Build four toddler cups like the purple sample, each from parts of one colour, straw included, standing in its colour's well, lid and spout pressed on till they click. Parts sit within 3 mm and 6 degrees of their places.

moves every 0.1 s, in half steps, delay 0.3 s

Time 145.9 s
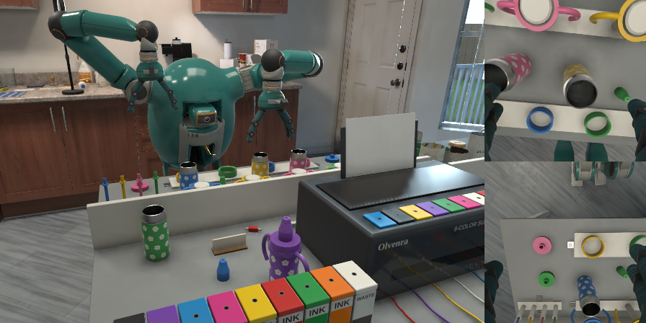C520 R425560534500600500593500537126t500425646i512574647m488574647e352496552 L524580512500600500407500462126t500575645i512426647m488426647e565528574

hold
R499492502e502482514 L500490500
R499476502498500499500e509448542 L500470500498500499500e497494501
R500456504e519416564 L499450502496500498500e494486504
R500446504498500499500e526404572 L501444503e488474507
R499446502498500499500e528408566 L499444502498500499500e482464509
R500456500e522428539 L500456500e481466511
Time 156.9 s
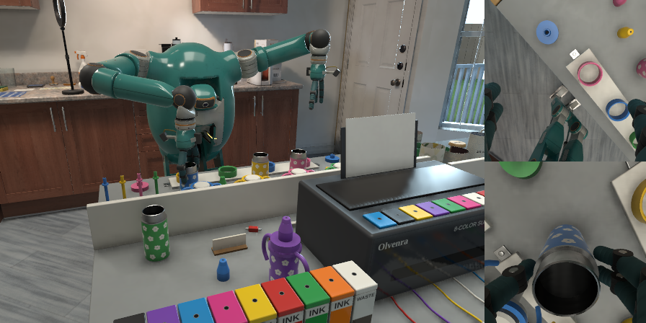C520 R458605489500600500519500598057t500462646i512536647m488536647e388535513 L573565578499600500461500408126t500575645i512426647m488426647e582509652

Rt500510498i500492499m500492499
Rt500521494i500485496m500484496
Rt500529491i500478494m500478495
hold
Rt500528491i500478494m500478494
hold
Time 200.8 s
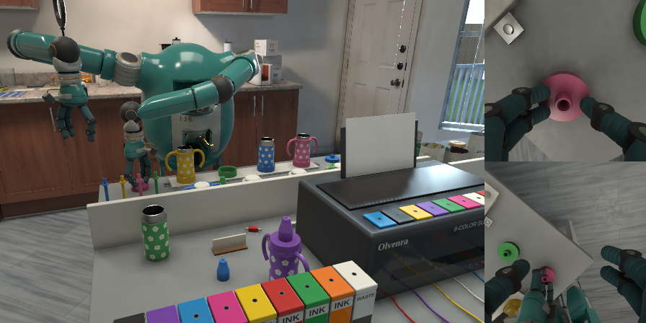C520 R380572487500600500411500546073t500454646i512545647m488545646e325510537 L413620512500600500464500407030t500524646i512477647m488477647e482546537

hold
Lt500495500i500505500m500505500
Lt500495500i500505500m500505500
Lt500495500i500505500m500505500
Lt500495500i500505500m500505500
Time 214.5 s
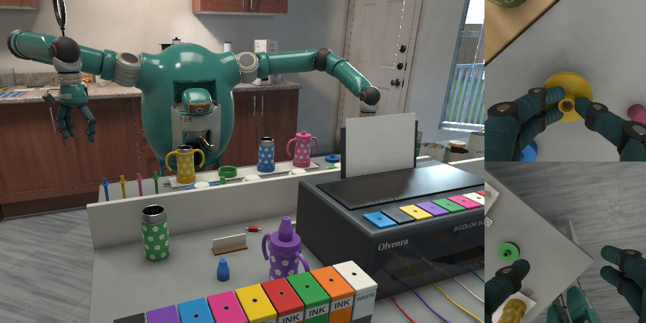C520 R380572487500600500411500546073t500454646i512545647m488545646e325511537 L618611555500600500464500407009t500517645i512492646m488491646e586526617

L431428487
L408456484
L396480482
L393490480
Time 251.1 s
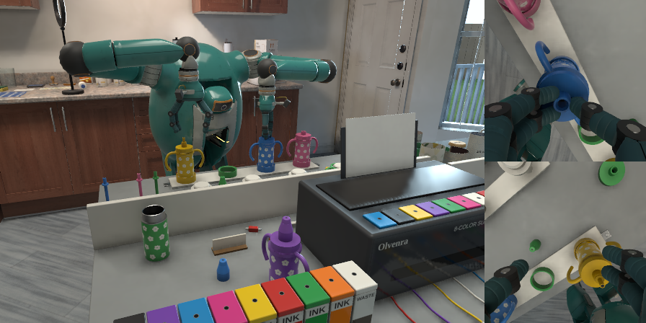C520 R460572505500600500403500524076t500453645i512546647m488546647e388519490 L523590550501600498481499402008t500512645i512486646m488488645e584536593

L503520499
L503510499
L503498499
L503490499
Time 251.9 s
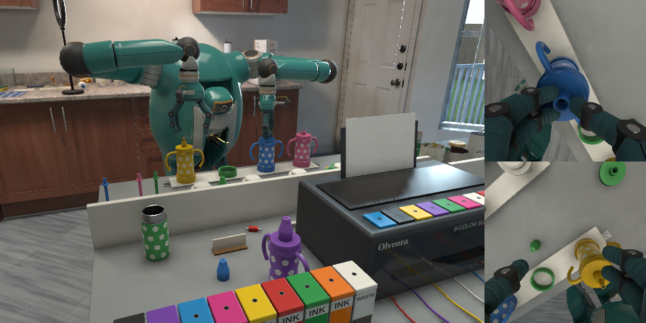C520 R461572505500600500403500524076t500453645i512546647m488546647e388519489 L524589550501600499481499402008t500512645i512485646m488488646e584536593

L501504498
L501508498
L500508500
hold
hold
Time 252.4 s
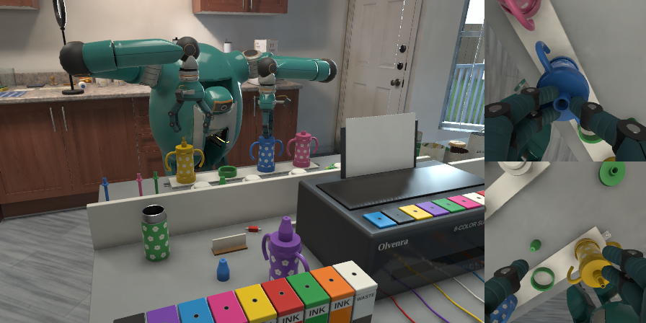C520 R460572505500600500403500524076t500453645i512546647m488546647e388519490 L524589550501600499481499402008t500512645i512485646m488488646e584536593

hold
hold
R497504472497500501500t500501500i500499500m500499500 L500500500t500492497i500506498m500506498
R494508443494498501500 Lt500499500i500501500m500501500
R491512420494498501500 L500498500t500501500i500498500m500498500
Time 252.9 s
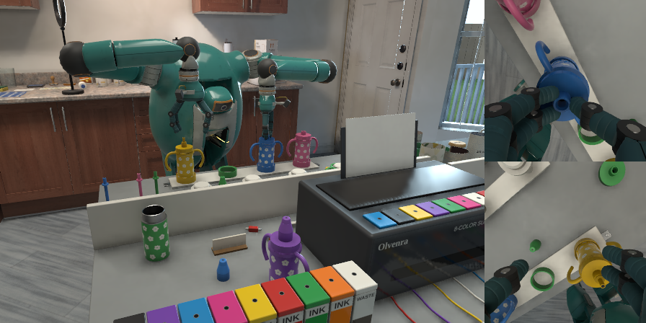C520 R460572505500600500403500524076t500453645i512546647m488546647e388519490 L524589550501600499481499402008t500512645i512486646m488488646e584536593

R491514405492498502500e485502504 L502494501t500502500i500497500m500497500
R488516399492498502500e491502503 L505474503t500503499i500496499m500496499
R488514399492498502500e494506501 L514454507t500509500i500492500m500492500
R488514399490500501500e501508498 L541450522i500494500m500492500
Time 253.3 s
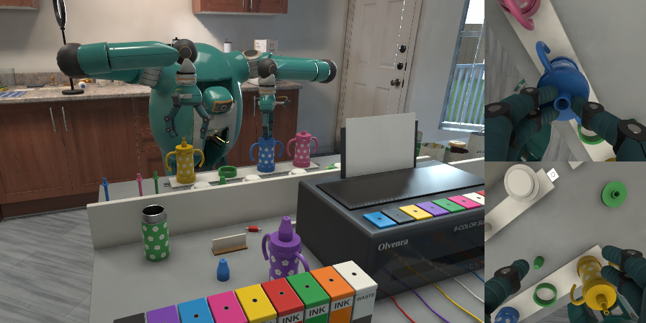C520 R459574492499600497403500523075t500454645i512545647m488545647e386520490 L524589550501600499481499402012t500514646i512484646m488486646e584536593

R491514398489500502500 L567456537i500497501
R492514399489498502500 L579462543e531464598
R492514399490498501500 L579464543
R489514397490498501500 L565470536502500501500
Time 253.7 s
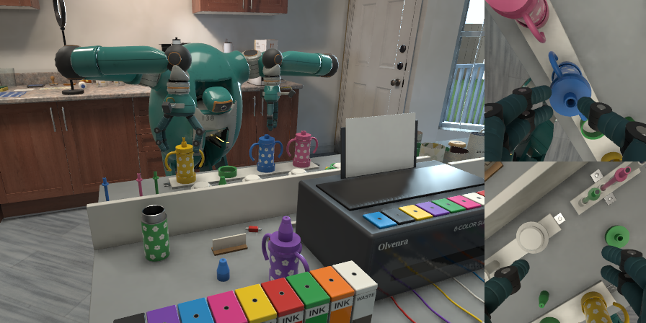C520 R456577469498600491403500522074t500454645i512545647m488545647e384521490 L530580553501600498481499402027t500522646i512477646m488479646e587531598

R488518399489498502500 L544480527
R489516397489498502500 L524488514
R491516398490498501500 Li500499500
R491514398490498501500
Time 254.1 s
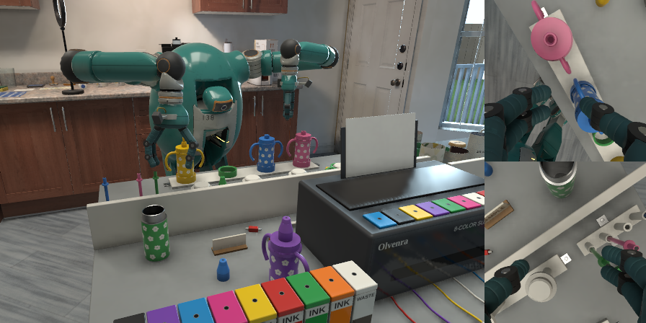C520 R454580449497599485402500521074t500454645i512545647m488545647e388524489 L544573561500600498481498402029t500524646i512477647m488477646e592524618

R492516404490498501500
R496528430492500502500
R498538463
R500528486
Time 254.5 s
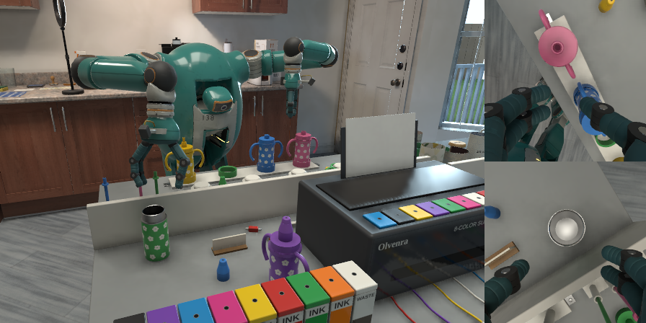C520 R450584424495597477402500519074t500454645i512545647m488545647e395527486 L547572563500600499481499402029t500524646i512477647m488477646e592523622

hold
hold
hold
R495518504
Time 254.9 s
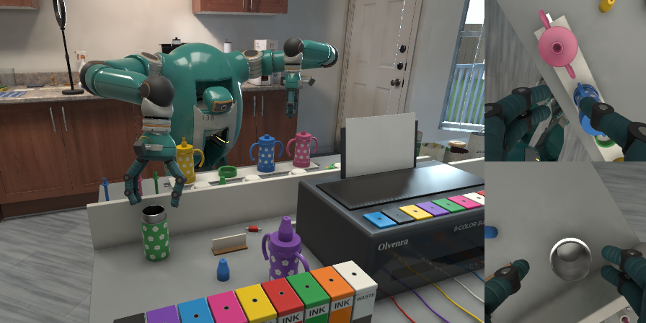C520 R449590417495597475402500520074t500454645i512545647m488545647e401531485 L547572563500600499481499402030t500524646i512477647m488477646e592523622

R489538505
R491550503
R497550501
R500546500
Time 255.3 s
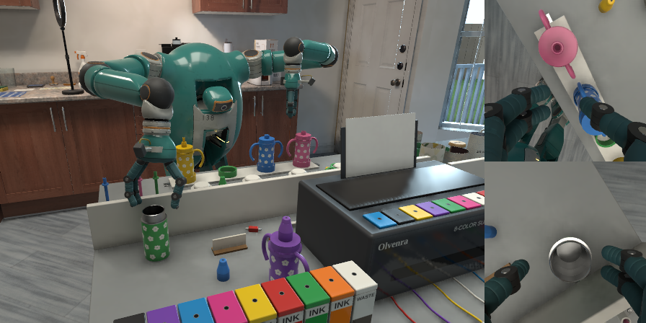C520 R449592417495597475402500520074t500454645i512545647m488545647e401531485 L547572563500600499481499402030t500524646i512477647m488477646e592523622

R500540500
R502526501
hold
hold
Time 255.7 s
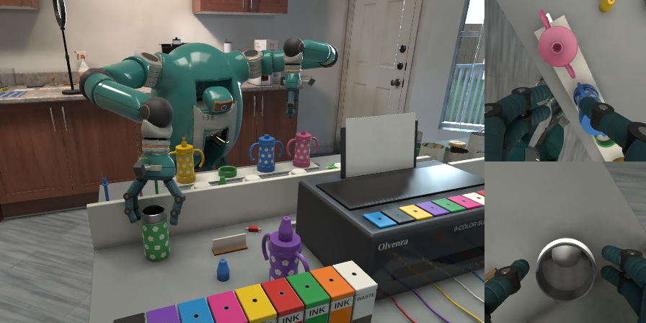C520 R448601417495597475402500520074t500454645i512545647m488545647e400536486 L547572563500600499481499402030t500524646i512477647m488477646e592523622

hold
hold
hold
R498498499
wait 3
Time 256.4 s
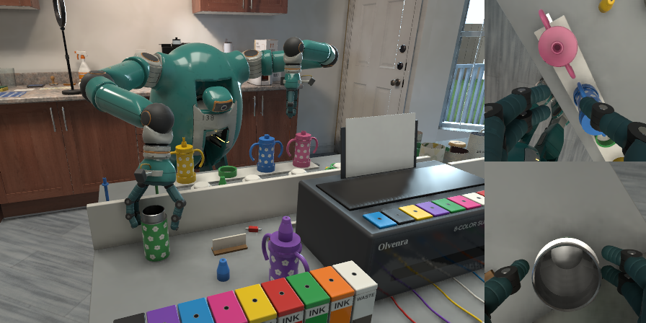C520 R448605417495597475402500519074t500454645i512545647m488545647e400538486 L547572563500600499481499402030t500524646i512477647m488477646e592523622

Rt500505500i500495500m500495500
hold
Rt500505500i500495500m500495500
Rt500505500i500495500m500495500
Rt500505500i500495500m500495500
Rt500505500i500495500m500495500
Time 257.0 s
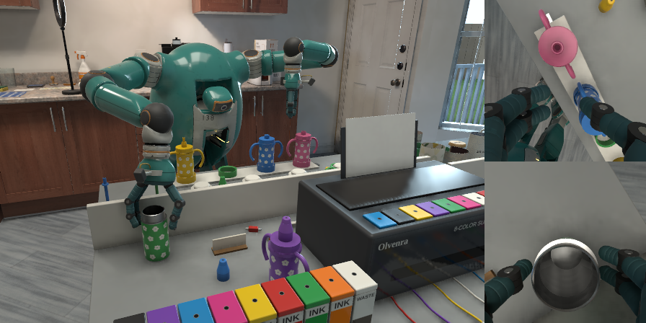C520 R448604417495597475402500520067t500457645i512542647m488542647e400538486 L547572563500600499481499402030t500524646i512477647m488477646e592523622

Rt500505500i500495500m500495500
Rt500505500i500495500m500495500
Rt500505500i500495500m500495500
Rt500501500i500499500m500499500
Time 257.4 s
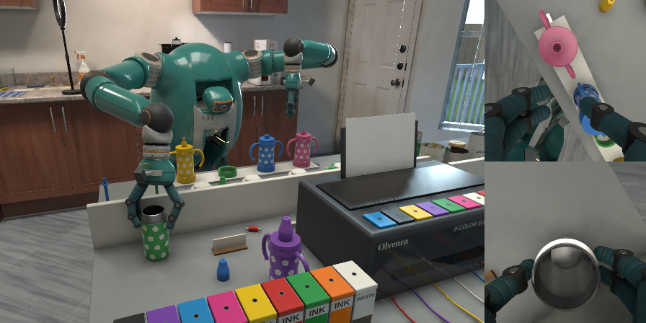C520 R448604417495597475402500520057t500462645i512537647m488537647e400538486 L547572563500600499481499402030t500524646i512477647m488477646e592523622

Rt500510498i500493499m500492499
Rt500521494i500485496m500484496
Rt500528491i500478494m500478494
Rm500478494
Rt500528491i500478495m500477494
hold
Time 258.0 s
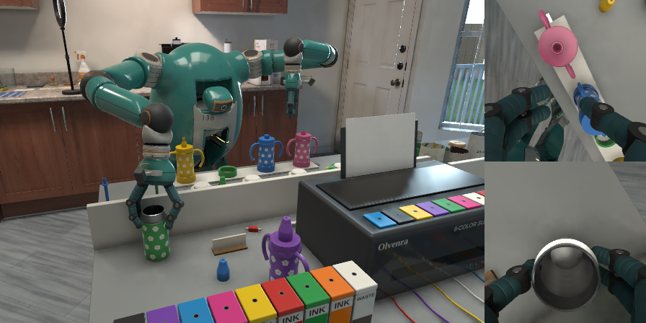C520 R448604417495597475402500519050t500466645i512533646m488534647e400538486 L547572563500600499481499402030t500524646i512477647m488477646e592523622

hold
R500472500
R500440500
R500412500 L500500500
R499400502
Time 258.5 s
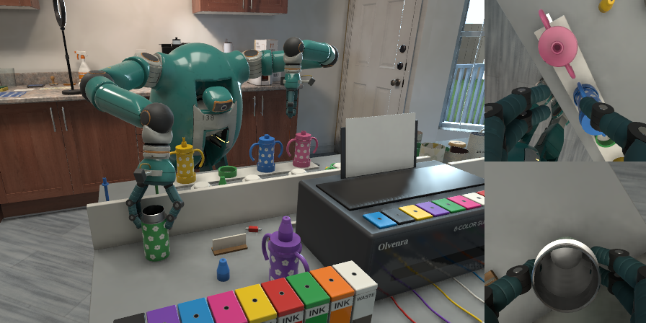C520 R448604417495597475402500520049t500467645i512532646m488534646e400538486 L547572563500600499481499402030t500524646i512477647m488477646e592523622

R499392504
R504396512
R510410535
R520430561500502500500
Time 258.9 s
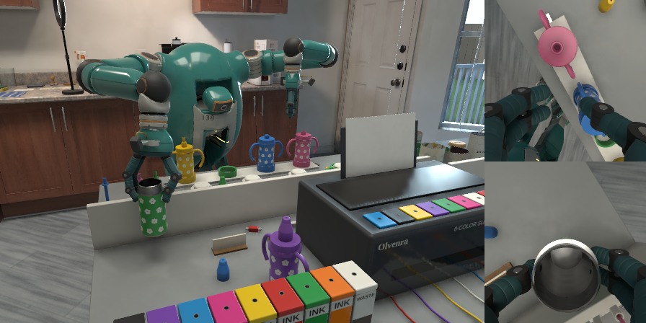C520 R448584417495597474402500519049t500467645i512532646m488534646e399530486 L547572562500600499481499402030t500524646i512477647m488477646e592523622

R525466581499504502500
R531496595500504500500
R532514600500504500500
R532520600500504500500e488496504
